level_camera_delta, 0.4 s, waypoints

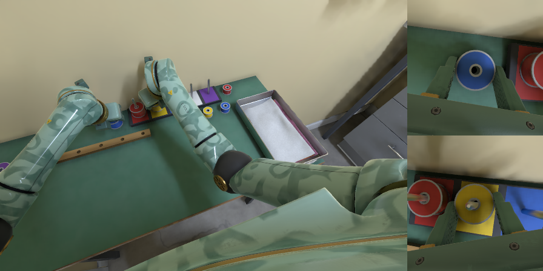R -170 480 447, -32 87 38, 77 0 64, 48. L -314 497 384, -13 87 49, 97 0 25, 49. Base. Head -20 57. Camera 524, 0 84 54, 100 0 0

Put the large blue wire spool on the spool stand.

R500503500500500500510 L500501500500500500490 B500500500 E500500
